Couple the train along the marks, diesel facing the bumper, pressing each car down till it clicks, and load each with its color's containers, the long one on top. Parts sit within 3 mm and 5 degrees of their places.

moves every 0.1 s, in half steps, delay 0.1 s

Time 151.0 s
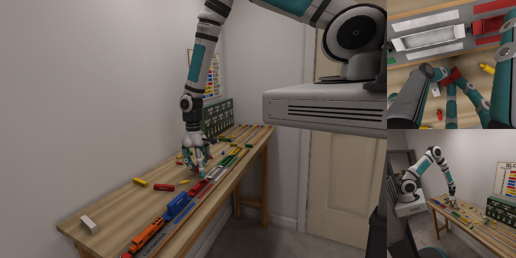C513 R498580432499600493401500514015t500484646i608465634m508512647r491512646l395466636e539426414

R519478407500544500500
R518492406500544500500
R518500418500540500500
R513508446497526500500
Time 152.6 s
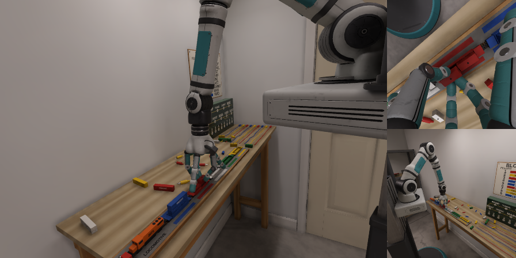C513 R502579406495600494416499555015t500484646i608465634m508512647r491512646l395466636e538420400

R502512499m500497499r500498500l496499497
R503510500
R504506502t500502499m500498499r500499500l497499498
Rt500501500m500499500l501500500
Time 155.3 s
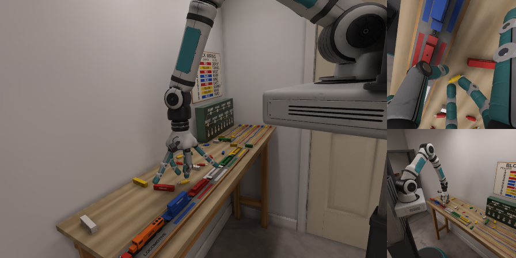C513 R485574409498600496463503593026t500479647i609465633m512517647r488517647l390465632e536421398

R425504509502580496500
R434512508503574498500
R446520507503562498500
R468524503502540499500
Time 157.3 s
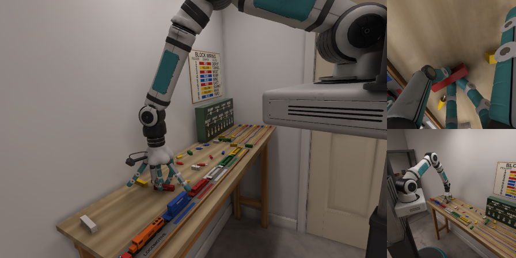C513 R466585411500600500529500596015t500485648i610464632m509513648r491513648l388463630e523439398

Rt500503497l501501501
Ri499500500m499497498l501500501
R502494499
R503478500
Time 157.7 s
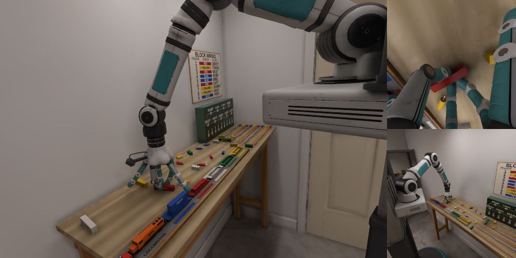C513 R466585411500600500529500596015t500485647i606465635m509513647r491513646l391464633e523439398

R506460498500496500500
R526446491500474500500i503499497
R550442484500446500500l501501501
R568456478500424500500
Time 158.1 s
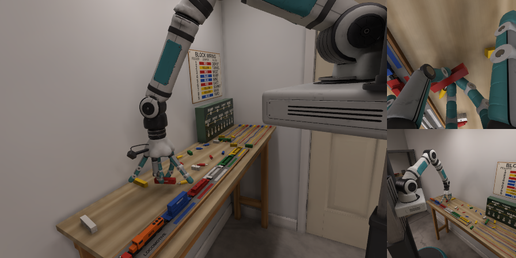C513 R470577410500600500517500599016t500485647i605466636m509513647r491513646l391464632e527433397

R578476475500412500500
R582490473499408498500
R582496473499408498500
R578500475500410500500
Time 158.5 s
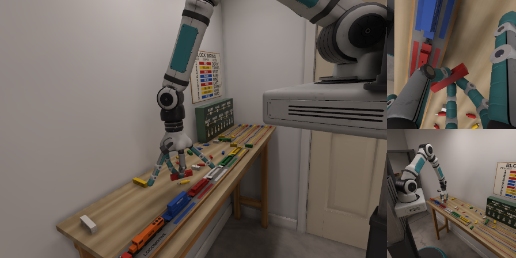C513 R486573405500600500454500589016t500485647i604466637m509513647r491513646l392465634e535422394

R571504479500418500500
R550510484502444499500
R527514490502470499500
R512510496499488498500
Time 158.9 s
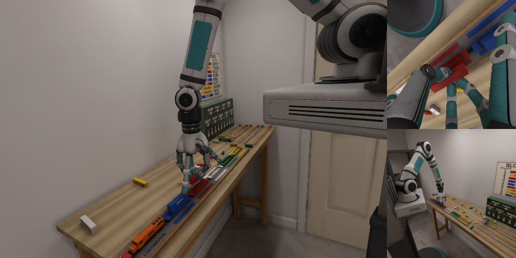C513 R498574401500600500417500556016t500485647i604466637m509513647r491513646l392465633e538418393

hold
hold
hold
R502500499501500502500
R500502500
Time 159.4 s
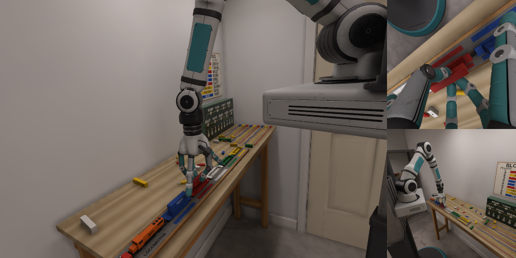C513 R499575401501600500415501553016t500485647i604466637m509513647r491513646l392465633e537419393

R503504500
R501506502
R503506500
R502506499t500502499i504499497m499498499r500499500
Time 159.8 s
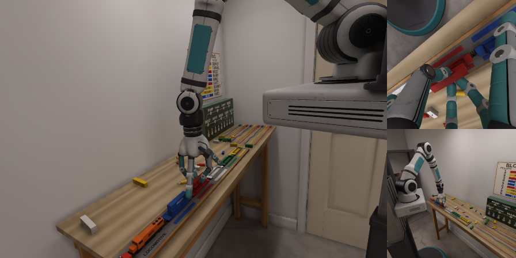C513 R498577401500600500415500553016t500485647i604466637m509513647r491513646l392465633e536420393

Rt500501500i501500499m500499500
Rt500499500i500500501m500501500r500501500
Ri499500501
Rt500499500i499500501m501501500r499501500
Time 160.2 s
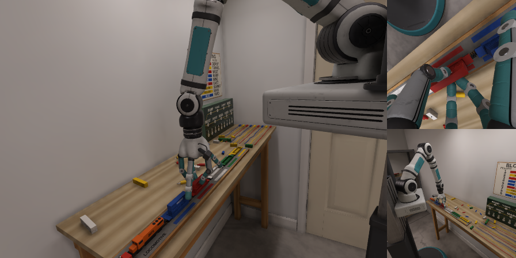C513 R498578401500600500415500553017t500484647i605466636m509513647r490513647l392465633e536420393

Rt500499500m501501500r499501500
Rt500497500m502503500r498503500
Rt500496500i501500499m502503500l499500499
Ri505499496r498502500l497499498
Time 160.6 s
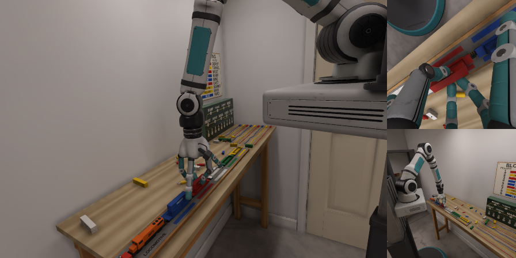C513 R498578401500600500415500553021t500482647i604466637m511515647r489515647l392465634e536420393

Rl497499497
Ri504499497l497499497
Ri504499496l498499498
Ri504499496m500500499
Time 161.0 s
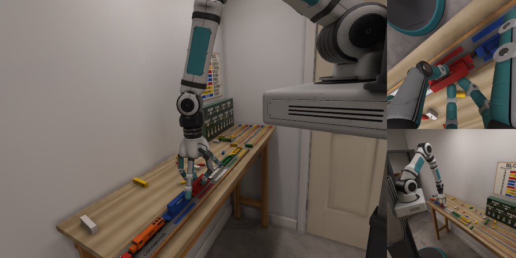C513 R498578401500600500415500553026t500479647i608465634m512517647r488517647l391465632e536420393

hold
Ri502499498
R503496500
R504482502
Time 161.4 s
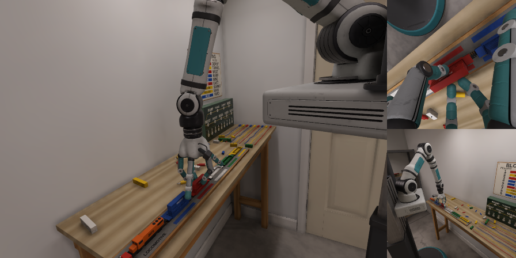C513 R498577401500600500415500553025t500479647i607465634m512517646r488517647l388464630e536420393

R507468513501502502500t500499499m501501500r499501500
R514468554t500495499m503504500r497504500
R526476597503504500500t500492499m505507500r495507500
R531486625503504500500t500491500m506508500r494508500
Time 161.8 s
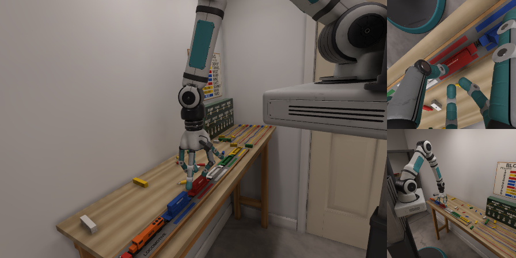C513 R500572408499600501416499554030t500477646i607465634m513519646r487519646l388464630e540417395

R534492633503504500500
R534496636503506500500
R534496636504506502500
R537496636506504501500t500499500
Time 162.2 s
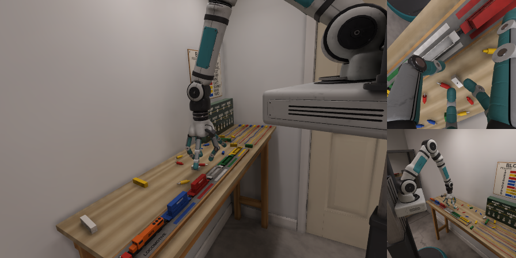C513 R508571440498600502418497558047t500469646i607465634m518526646r481525647l388464630e548417413

R537498636504504499500
R534498636504504499500
R534500636506504501500
R535500637504506502500
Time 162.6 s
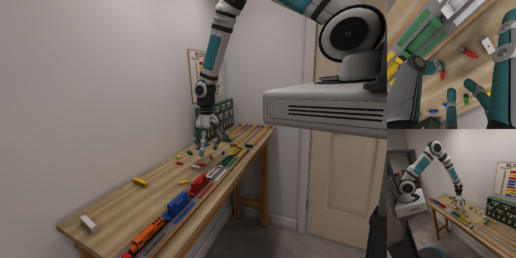C513 R514571469498600505420496560047t500468646i607465634m518526646r481526647l388464630e554422427

R535500637504506502500
R534502636504504499500
R533504634504504499500
R534506636504506502500
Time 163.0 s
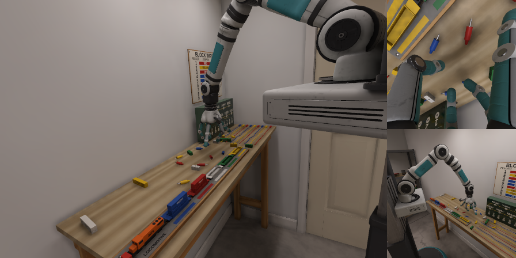C513 R520571494498600506422495562047t500468646i607465634m518526646r481526647l388464630e558427437

R534510633504506502500
R533518624506504501500
R528526608506504501500
R519530570
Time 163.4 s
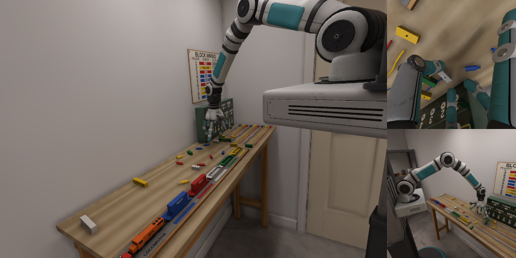C513 R527575522497600509424492565047t500468646i607465634m518526646r481526647l388464630e563440449

R509528533
R503516508
R501504502
hold
